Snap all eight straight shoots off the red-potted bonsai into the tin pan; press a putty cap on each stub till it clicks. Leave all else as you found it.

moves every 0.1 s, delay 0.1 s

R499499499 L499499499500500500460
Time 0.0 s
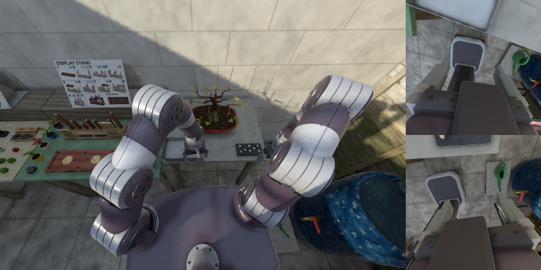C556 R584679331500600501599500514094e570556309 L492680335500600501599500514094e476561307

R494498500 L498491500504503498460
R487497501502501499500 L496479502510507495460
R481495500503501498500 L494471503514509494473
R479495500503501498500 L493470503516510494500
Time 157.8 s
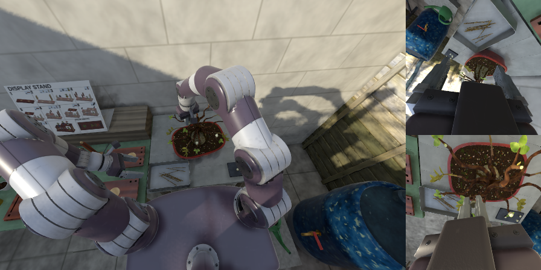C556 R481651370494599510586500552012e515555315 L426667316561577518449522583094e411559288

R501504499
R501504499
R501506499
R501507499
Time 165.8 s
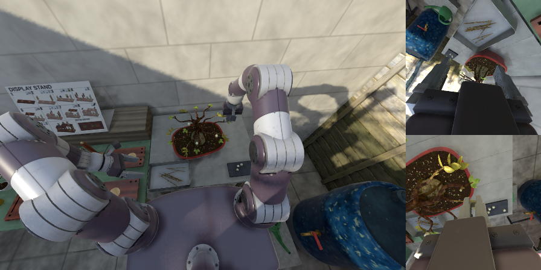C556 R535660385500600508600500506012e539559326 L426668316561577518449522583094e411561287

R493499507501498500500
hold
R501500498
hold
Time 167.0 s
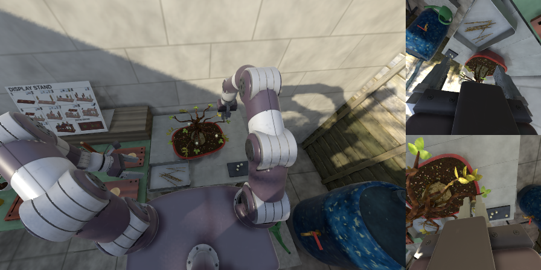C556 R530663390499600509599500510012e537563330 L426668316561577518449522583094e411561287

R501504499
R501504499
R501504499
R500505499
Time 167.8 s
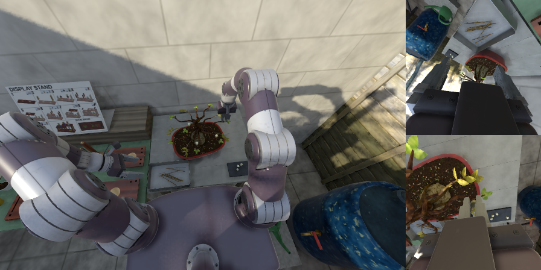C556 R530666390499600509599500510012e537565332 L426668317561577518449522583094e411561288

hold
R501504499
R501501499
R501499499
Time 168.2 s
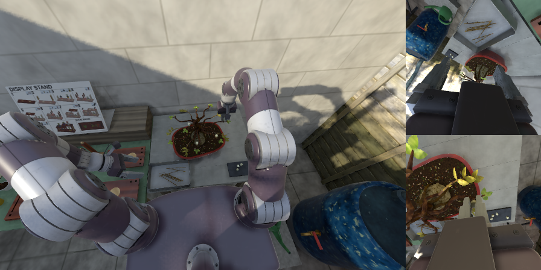C556 R530666390499600509599500510012e537565332 L426668317561577518449522583094e411561288

R501498499
hold
hold
R501501499
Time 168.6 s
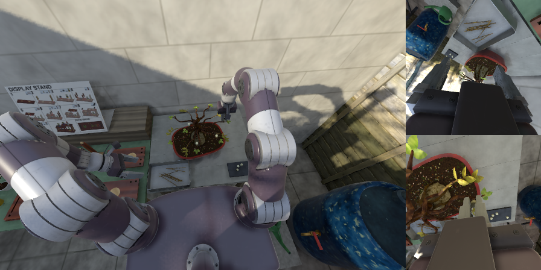C556 R530666389499600509599500510012e537565331 L426668316561577518449522583094e411561287

R501503499500500500510
R501504499500500500506
R501500500
R500487500
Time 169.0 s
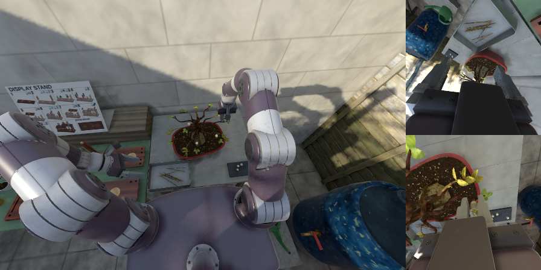C556 R530667390499600509599500510018e537566332 L426668316561577518449522583094e411561287

R502476497500501500500
R511478483500503500500
R521489469500505500500
R528504460500506500500
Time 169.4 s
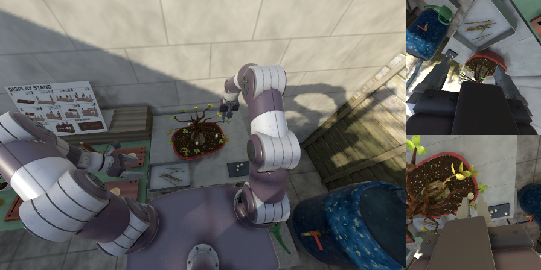C556 R533660385499600509600500507018e538560327 L426668316561577518449522583094e412561287

R531516457499507500500
R531525458499508500500
R530529460499509500500
R529533463500509500500
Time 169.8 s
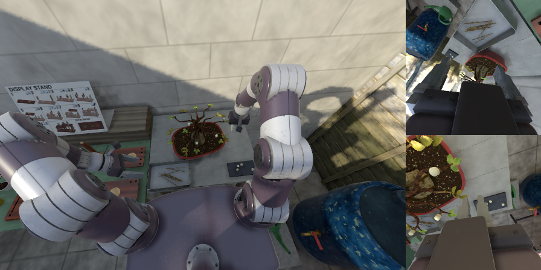C556 R545668369500600509600500497018e544556321 L426668316561577518449522583094e411561287

R529536465500510500500
R529538466500511500500
R529538466499511499500
R529537466500512499500
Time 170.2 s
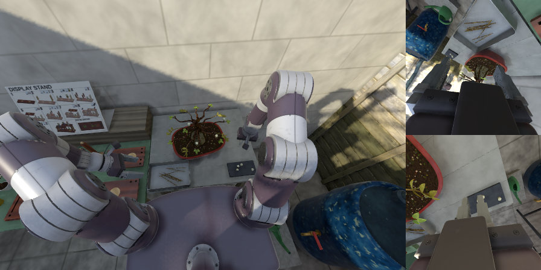C556 R558683355501600509598501482018e551561323 L426668316561577518449522583094e411561287

R528537467500512500500
R529537467500513500500
R529538468500514500500
R527538471500513500500
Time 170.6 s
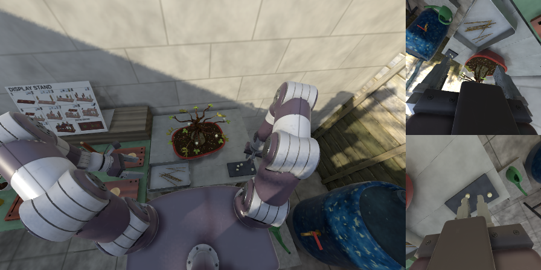C556 R569699342503600508594500465018e562572326 L426668316561577518449522583094e411561287

R522536476501511499500
R513525485501507499500
R505512494
hold
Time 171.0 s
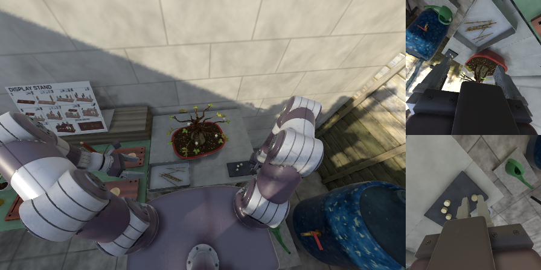C556 R577712334504600508588500453018e573585326 L426668317561577518449522583094e411561287

hold
hold
hold
R500509499
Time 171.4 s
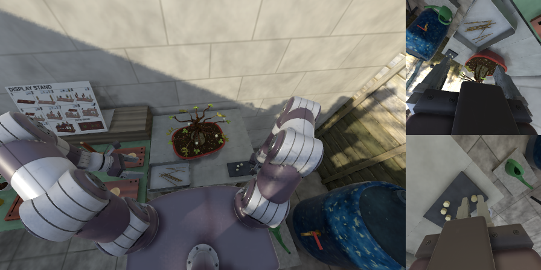C556 R577712334504600508588500453018e574586326 L426668317561577518449522583094e411561287

R500517499
R500517499
R500510499
R500504499
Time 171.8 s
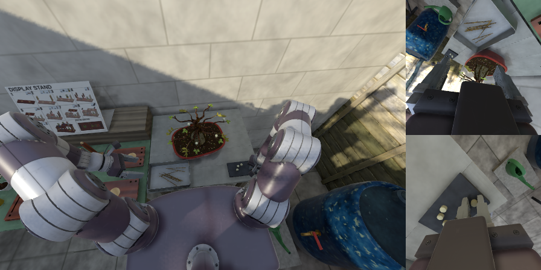C556 R577718334504600508588500453018e574591328 L426668316561577518449522583094e411561287

hold
hold
R500499499500500500482
hold
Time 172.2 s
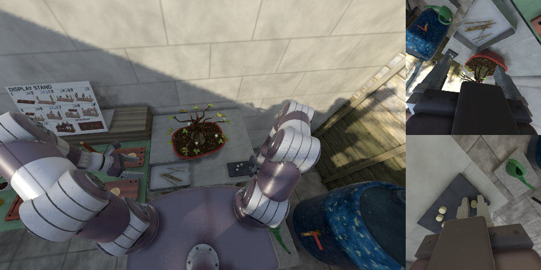C556 R577719334504600508588500453018e574592328 L426668317561577518449522583094e411561287

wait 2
R500498499
R500490499
R498480500
R486470502500495500500
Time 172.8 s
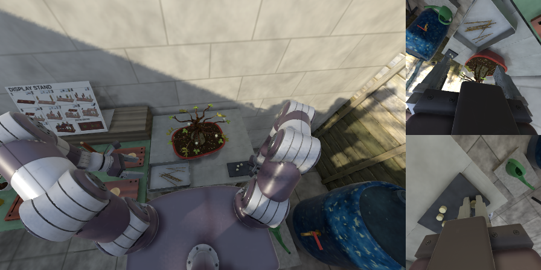C556 R577717334504600508588500453013e574591328 L426668316561577518449522583094e411561287

R471465503499489500500
R460465505499484500500
R455468506500481501500
R454470506500480501500
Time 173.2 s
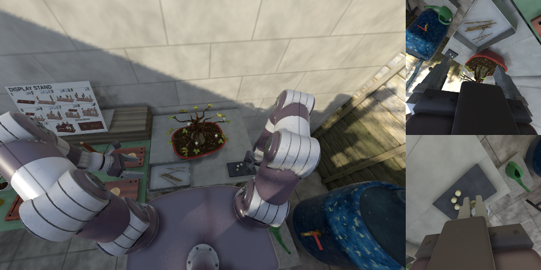C556 R567704336504600508593499465013e563577327 L426668317561577518449522583094e411561287

R454470505500480501500
R454471506500481501500
R454471506499481501500
R453471506499480501500
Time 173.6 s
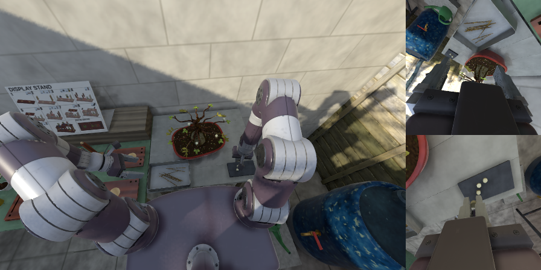C556 R548692338502600509600499492013e546566324 L426668316561577518449522583094e411561287

R452472505499480501500
R450473505500480500500
R449473505500481500500
R448474504500481500500
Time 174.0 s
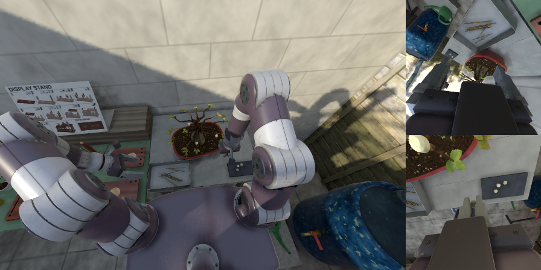C556 R528680340499600509598499519013e533556317 L426668316561577518449522583094e411561287

R447477502499482501500
R447479502499482501500e476490489 Le501500500
R447480502500483501500
R446481503500484501500
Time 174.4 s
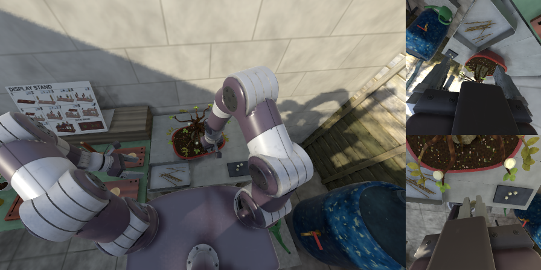C556 R507671342497600508590499544013e523551310 L426668317561577518449522583094e412561287

R446483504500486501500
R447484507500488501500
R448485512500489502500
R451488521499492501500
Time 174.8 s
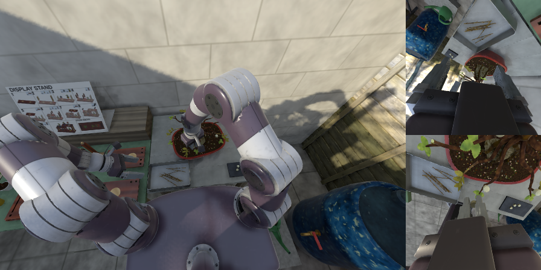C556 R484664344496600507579499561013e513552307 L426668317561577518449522583094e412562287

R454492529500496501500
R460498534
R468501534
R482503522
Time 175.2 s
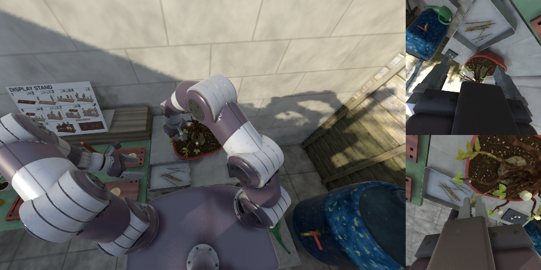C556 R465661355495600506575500567013e504559312 L426668317561577518449522583094e412562287

R493503509
R499502501
hold
hold
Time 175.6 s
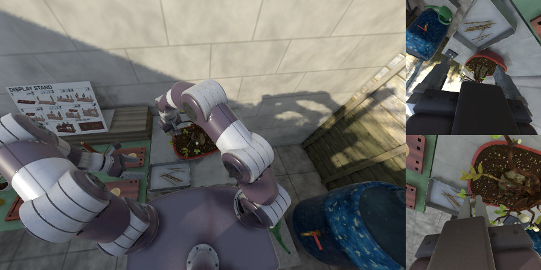C556 R460662360494600507575500567013e502564315 L426668316561577518449522583094e412561287

hold
hold
hold
R502499499
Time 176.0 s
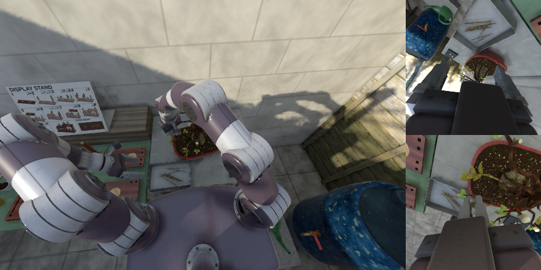C556 R460662360494600507574500567013e502564315 L426668316561577518449522583094e412562287

R503499499
hold
hold
hold
R500506498
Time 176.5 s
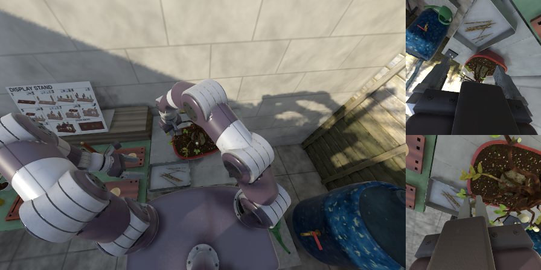C556 R461662360494600507574500567013e502564316 L426668316561577518449522583094e412562287

R500513496
R501513496
R501508498
R501505499
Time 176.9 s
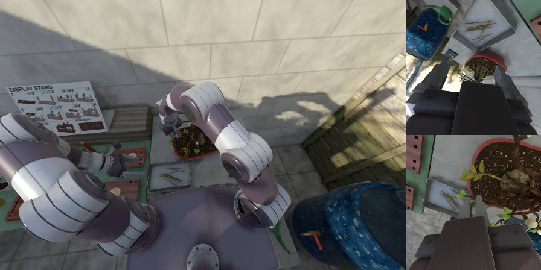C556 R460666360494600507574500567013e501566316 L426668316561577518449522583094e412562287

R501504499
R501504499
R501504499
R501505499
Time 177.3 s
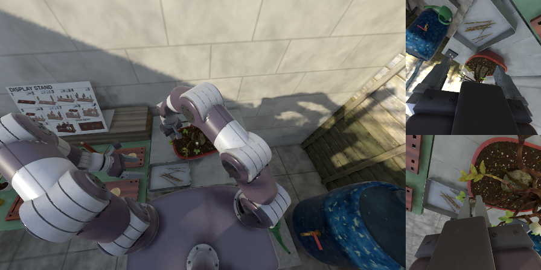C556 R460669360494600507574500567013e500567317 L426668316561577518449522583094e412562287

R502507499
hold
hold
R501506499
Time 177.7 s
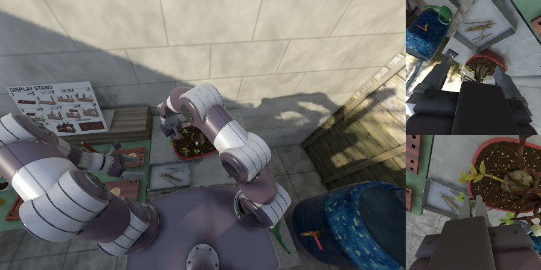C556 R460669360494600507574500567013e499568318 L426668317561577518449522583094e411562288

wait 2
R501503499
R501501499
R501499499
R501498499
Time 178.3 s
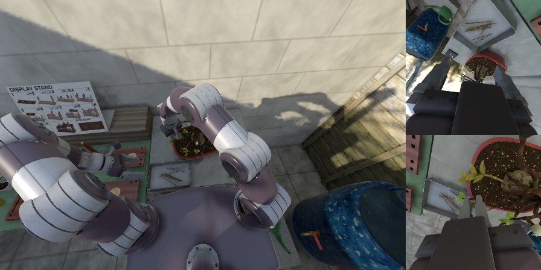C556 R460669360494600507574500567013e500567317 L426668317561577518449522583094e412562287

hold
hold
R501501499
R501503499500500500510
R501503499500500500506
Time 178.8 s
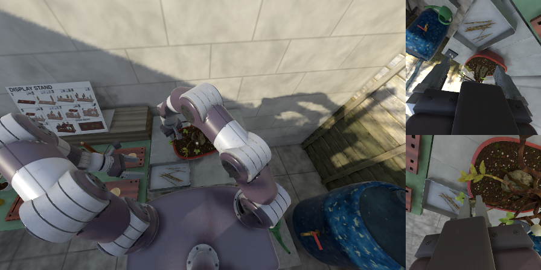C556 R460669360494600507574500567013e500567317 L426668316561577518449522583094e412561287

R501500500
R501487500
R503474497
R514466489501502501500
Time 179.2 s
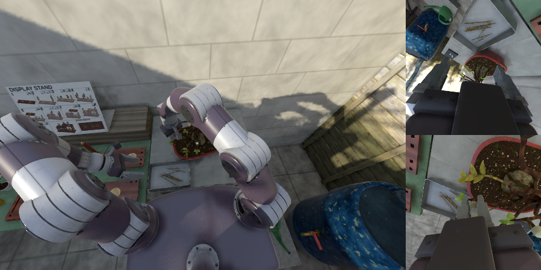C556 R460669360495600506574500567019e500567317 L426668316561577518449522583094e412562287

R527467481502505502500
R539475476502509503500
R547484476502511503500
R553495480502514503500
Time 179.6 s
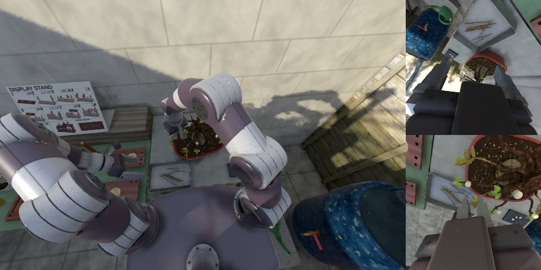C556 R470656354492599510579500562019e509554309 L426668316561577518449522583094e412562287

R556504487502516503500
R556512492501517502500
R556517496501518501500
R555521497502519501500
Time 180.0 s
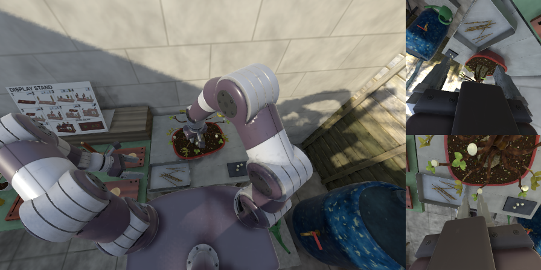C556 R491657348490598515590503544019e521547303 L426668317561577518449522583094e411562287

R554524497502519501500
R552526496502519501500
R551529496502519501500
R550531495502519501500
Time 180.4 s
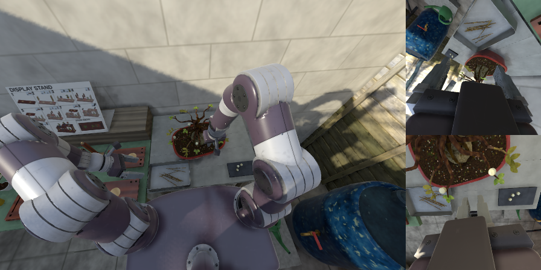C556 R513667348492598520598504518019e529549307 L426668317561577518449522583094e411562287

R551532495501519501500
R552533495501520501500
R550534495502520500500
R548535494502520499500
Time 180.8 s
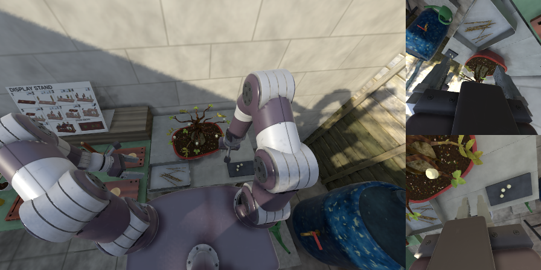C556 R532681346496597522599506491019e537557317 L426668317561577518449522583094e412562287

R547535493502520499500
R546536493502520500500
R544537494502519499500
R534540494501516495500
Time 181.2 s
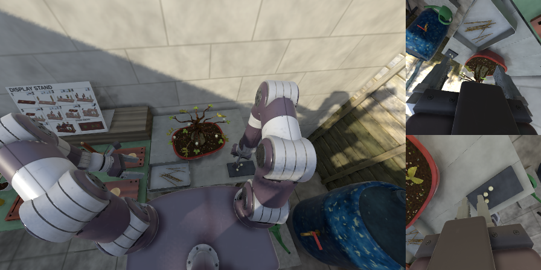C556 R552696344502597525593507464019e550571325 L426668317561577518449522583094e411562287

R523541495500511492500
R511529497500506493500
R504514498
hold
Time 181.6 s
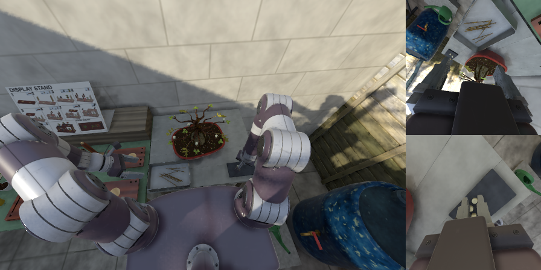C556 R562711342513596524586501449019e555586331 L426668316561577518449522583094e411562287

hold
hold
hold
hold
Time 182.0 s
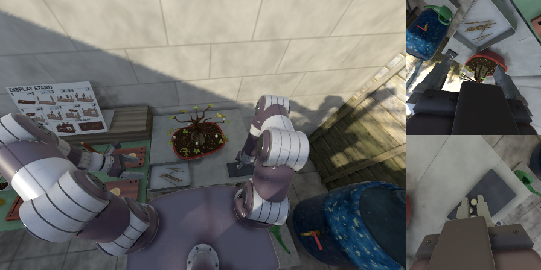C556 R562712342514596524586500449019e555587332 L426668316561577518449522583094e411562287

hold
hold
R499500499
R499500500
hold
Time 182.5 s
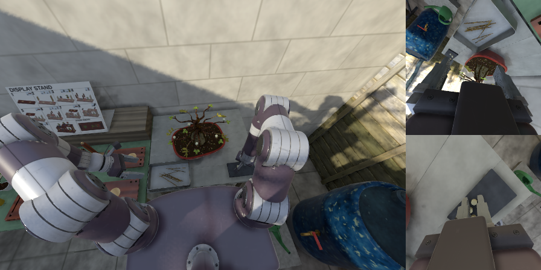C556 R562712342514596524586500449019e555588332 L426668316561577518449522583094e411562287

hold
hold
R500508498
R500517498499500500500
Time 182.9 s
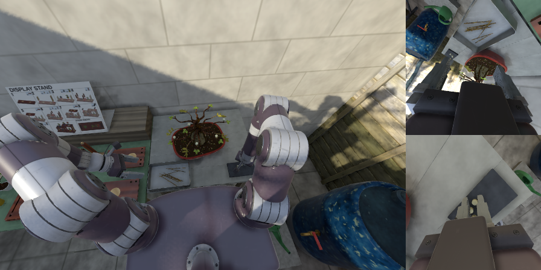C556 R562712343514596524586500449019e555588332 L426668316561577518449522583094e411562287

R500517498
R500510499
R500504499
hold
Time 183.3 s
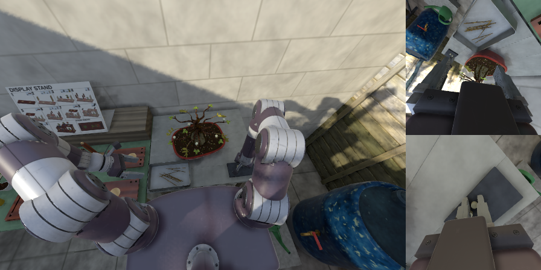C556 R561718342514596523586500449019e555594334 L426668316561577518449522583094e411562287

hold
R500499499501500500481
hold
hold
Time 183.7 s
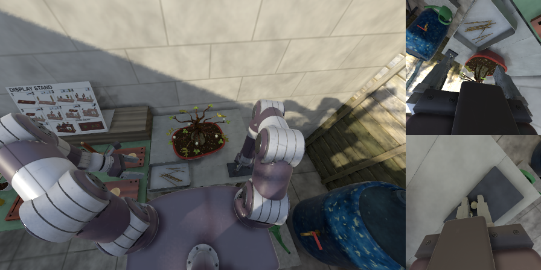C556 R561719342514596524586500449012e555594334 L426668316561577518449522583094e411562287

hold
R501498499
R501490499
R500479500500499501500
R496463502501497504500
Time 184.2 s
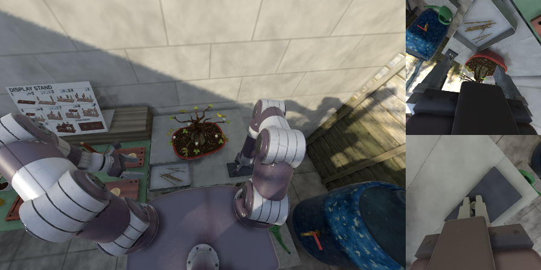C556 R561716342514596524586500449012e555593333 L426668316561577518449522583094e411562287

R491452505501494507500
R482450512501489505500
R474454518500485501500
R469456522499483499500
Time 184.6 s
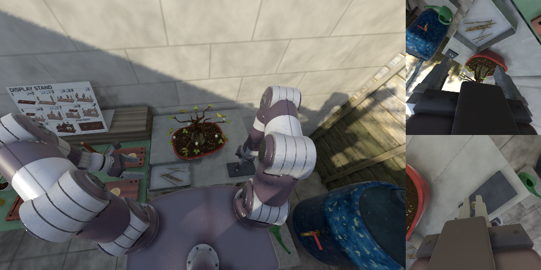C556 R556697346505596527591506459012e554575327 L426668317561577518449522583094e411562287

R467457523499482499500
R467458523500483500500
R466459524500484500500
R465461526500484499500
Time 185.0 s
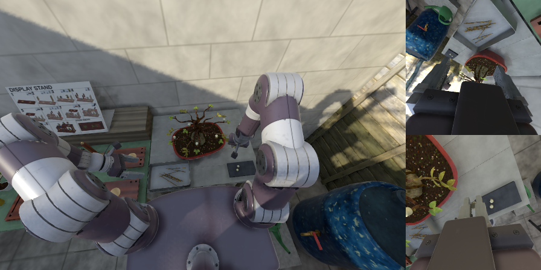C556 R543680355501596527598504482012e544560319 L426668317561577518449522583094e412562287

R463462527500485499500
R460464529500486499500
R459466529500486500500
R460467529501486500500
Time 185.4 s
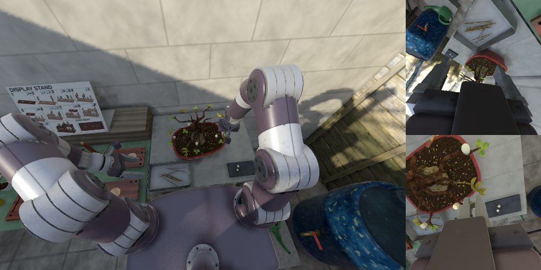C556 R528664367497596526600502503012e537552314 L426668317561577518449522583094e411562287

R460468529501487500500
R460469529500488500500
R459469530500488500500
R459470530501488499500
